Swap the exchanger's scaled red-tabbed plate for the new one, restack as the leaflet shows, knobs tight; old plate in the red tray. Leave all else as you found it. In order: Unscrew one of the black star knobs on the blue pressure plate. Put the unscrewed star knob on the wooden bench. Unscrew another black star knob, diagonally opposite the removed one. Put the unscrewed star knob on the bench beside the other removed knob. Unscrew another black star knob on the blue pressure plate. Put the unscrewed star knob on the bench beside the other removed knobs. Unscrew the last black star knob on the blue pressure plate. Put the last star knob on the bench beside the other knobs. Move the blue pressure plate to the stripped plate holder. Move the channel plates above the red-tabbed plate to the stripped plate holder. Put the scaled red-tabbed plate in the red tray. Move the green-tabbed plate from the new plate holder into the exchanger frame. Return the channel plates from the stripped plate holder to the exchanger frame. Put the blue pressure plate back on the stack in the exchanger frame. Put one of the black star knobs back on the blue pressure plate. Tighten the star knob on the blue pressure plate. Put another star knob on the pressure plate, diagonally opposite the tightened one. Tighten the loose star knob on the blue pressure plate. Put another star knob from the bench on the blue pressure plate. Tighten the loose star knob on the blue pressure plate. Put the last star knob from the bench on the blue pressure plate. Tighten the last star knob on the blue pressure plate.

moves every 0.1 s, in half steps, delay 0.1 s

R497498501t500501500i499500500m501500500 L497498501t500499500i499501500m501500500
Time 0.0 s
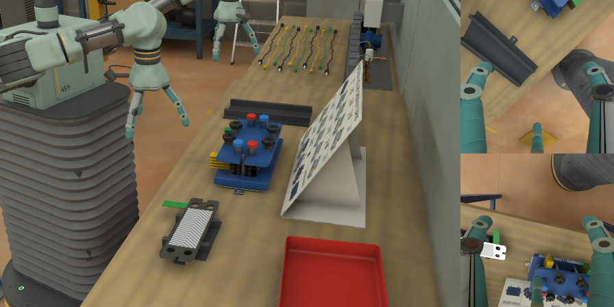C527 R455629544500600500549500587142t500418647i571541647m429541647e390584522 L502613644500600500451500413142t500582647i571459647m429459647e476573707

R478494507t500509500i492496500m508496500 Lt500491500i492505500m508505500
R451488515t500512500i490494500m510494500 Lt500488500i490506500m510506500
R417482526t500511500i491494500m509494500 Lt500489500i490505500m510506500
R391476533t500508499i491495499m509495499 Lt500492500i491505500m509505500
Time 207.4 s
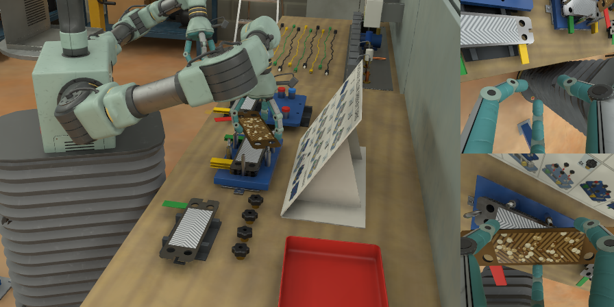C527 R520640563500600500468500405108t500430646i563532646m462523647e500582494 L480630661511585448517447417045t500543646i522488647m479490646e417612717

R478496403500582500500
R471496377501602498500
R469496359500618500500
R468498353500626500500
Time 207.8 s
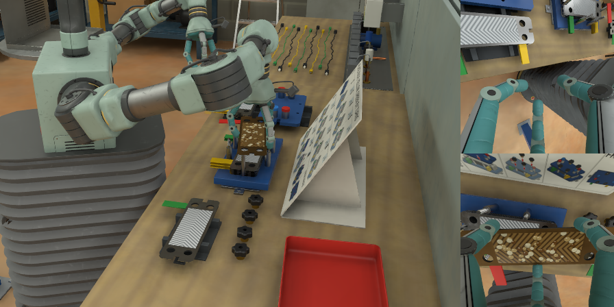C527 R517640548500600500430500428108t500429646i563532646m462523647e494584478 L480630661511585448517447417045t500543646i522488647m479490646e417612717

R468498351502630501500
R468498351500630500500
R466498350499630502500
R466498350499630502500
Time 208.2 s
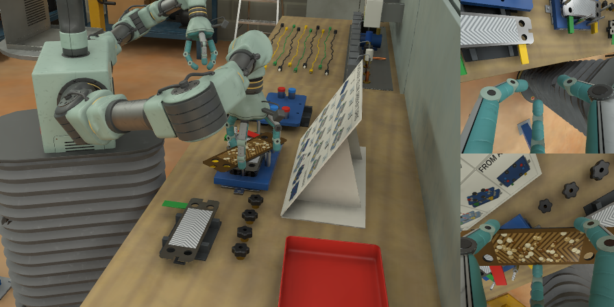C527 R512640524501600501400501493108t500429646i563532646m462523647e480591457 L480630661511585448517447417045t500543646i522488647m479490646e417612717

R466498350499630502500
R466498350499630502500
R468498351499630502500
R468498351499630502500
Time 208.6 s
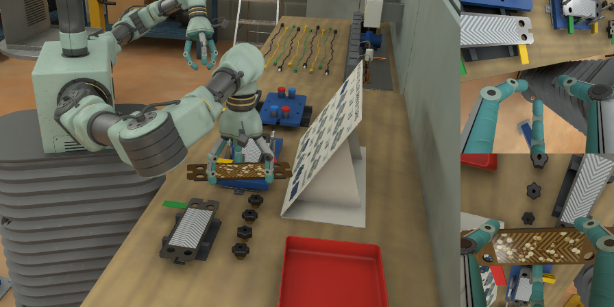C527 R507640499500600501421500562108t500429646i563532646m462523647e463599442 L480630661511585448517447417045t500543646i522488647m479490646e417612717

R469498352499628502500
R473500350499628502500
R488500350499626502500
R505504352499624502500
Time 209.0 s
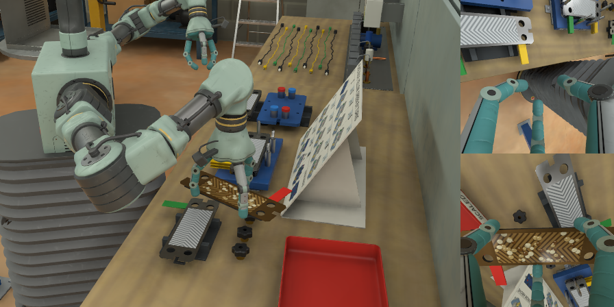C527 R502640475500600501483499598108t500429646i563532646m462523647e449610435 L480630661511585448517447417045t500543646i522488647m479490646e417612717

R534510359497612501500
R561514370497598501500
R589518389497576501500
R612520409497556501500
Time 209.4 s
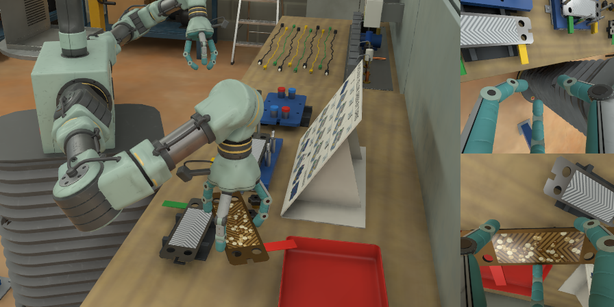C527 R507643452500600501544499590108t500429646i563532646m462523647e447612434 L480630661511585448517447417045t500543646i522488647m479490646e417612717

R627522433498532499500e590448538
R633522452497516498500
R632520465497506498500
R622518473
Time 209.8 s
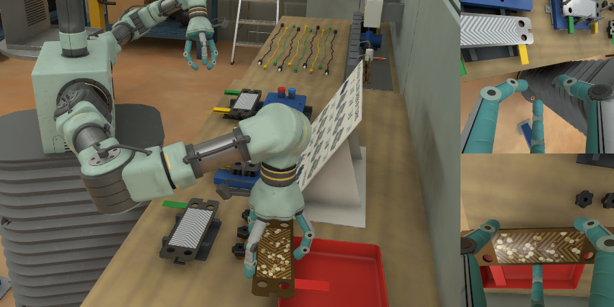C527 R527647441499600501561499579108t500429646i563532646m462523647e462604441 L481630661511585449517447417045t500543646i522488647m479490646e417612717

R600516480
R577510486
R545504494
hold
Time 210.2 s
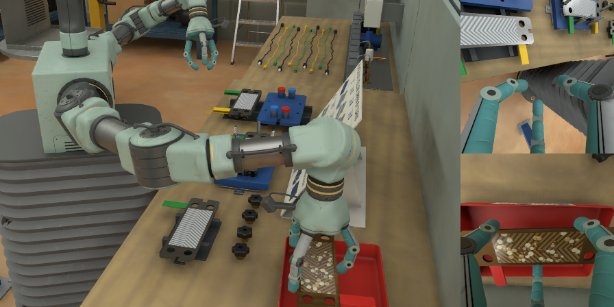C527 R543650437499600501561500579108t500429646i563532646m462523647e476601450 L481630661511585449517447417045t500543646i522488647m479490646e417612717

hold
hold
R499496502499500497500
hold
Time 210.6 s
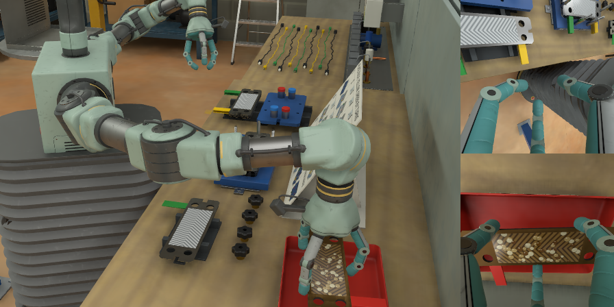C527 R545650437500600500561500579108t500429646i563532646m462523647e477601451 L480630661511585449517447417045t500543646i522488647m479490646e417612717

hold
hold
R492516497500502500500
R487540494499504502500
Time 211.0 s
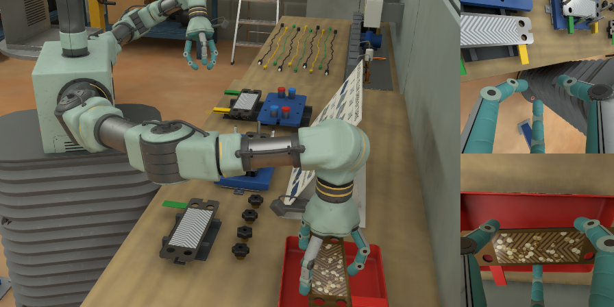C527 R545651437501600500561499579108t500429646i563532646m462523647e476602450 L481630661511585448517447417045t500543646i522488647m479490646e417612717

R488562492
R492570494500504500500
R494562498
R496550499
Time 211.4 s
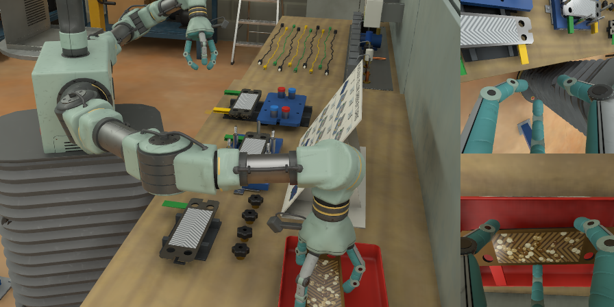C527 R544662436500600500563500578108t500429646i563532646m462523647e474607448 L481630661511585449517447417045t500543646i522488647m479490646e417612717

R496536502
R497526501
R496514502
R497506501
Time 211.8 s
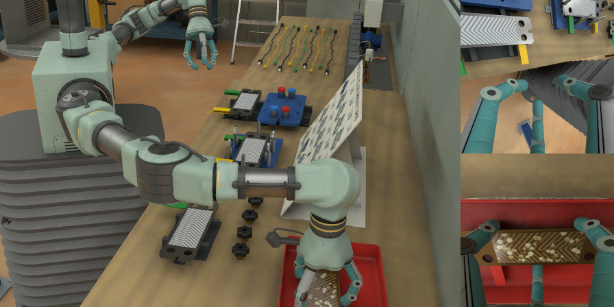C527 R544667436500600500563500578108t500429646i563532646m462523647e474610448 L480630661511585449517447417045t500543646i522488647m479490646e417612717

hold
Rm502498499
hold
Rm503496498
Rt500501500i499500500m503498499
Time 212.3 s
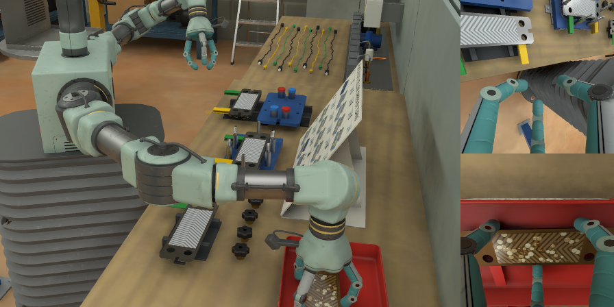C527 R544668436500600500563500577109t500430647i562533646m460523647e474610447 L480630661511585448517447417045t500543646i522488647m479490646e417612717

Rt500499500i501499500m502499501
Rt500498500i503500500m500500501
Rt500496500i503502500m499501501
Rt500496500i504503500m497502500
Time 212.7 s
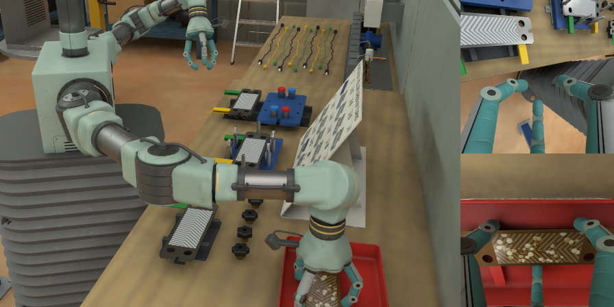C527 R544668436500600500563500578111t500428646i564532646m460523647e474610447 L480630661511585448517447417045t500543646i522488647m479490646e417612717

Rt500494499i506505500m488507500
R499486502t500495500i506506501m474515499
R497464501t500500501i502504500m470518497
R499440502t500503500i497501500m480512497
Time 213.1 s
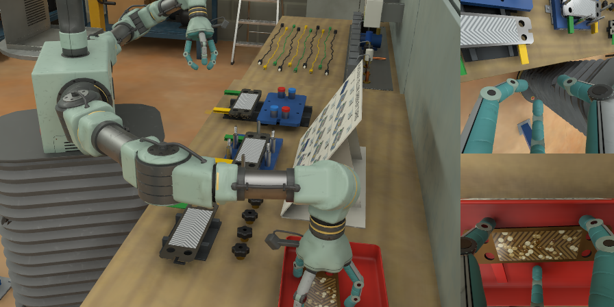C527 R544667436500600500563500578134t500422646i571539646m443533648e474610448 L480630661511585448517447417045t500543646i522488647m479490646e417612717

R496424502t500504500i494498500m496502499
R496422502i495498500m504497501
R496426502m505497501
R497442501m503498501
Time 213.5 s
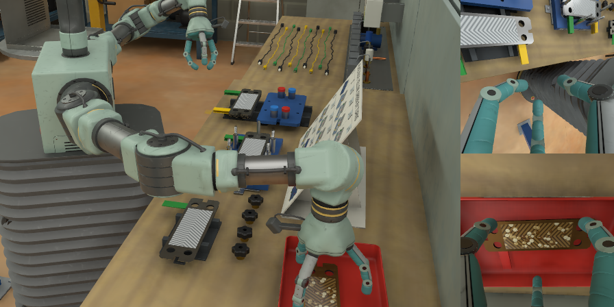C527 R544657436500600500563500577136t500426646i566537647m433539646e474606448 L480630661511585448517447417045t500543646i522488647m479490646e417612717

R499464502
R497482501
hold
R497496501
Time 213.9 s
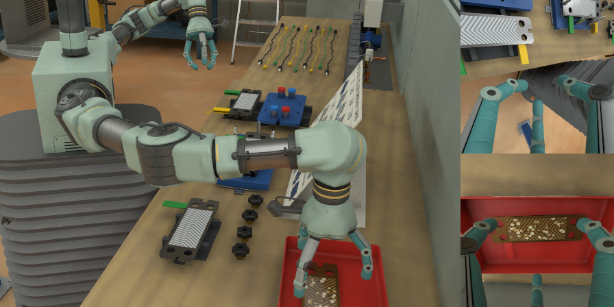C527 R544650436500600500563500577133t500426646i564537647m435537646e475602450 L481630661511585448517447417045t500543646i522488647m479490646e417612717

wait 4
R498496503
hold
hold
hold
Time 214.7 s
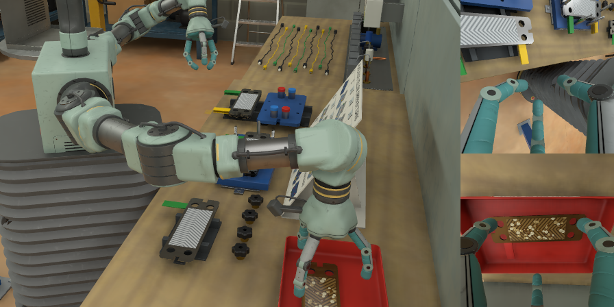C527 R544650436500600500563500578133t500426646i564537647m435537647e475602450 L480630661511585448517447417045t500543646i522488647m479490646e417612717

hold
R482496517500456500500
R464494532500414500500
R450492546500376500500
R444492551500364500500
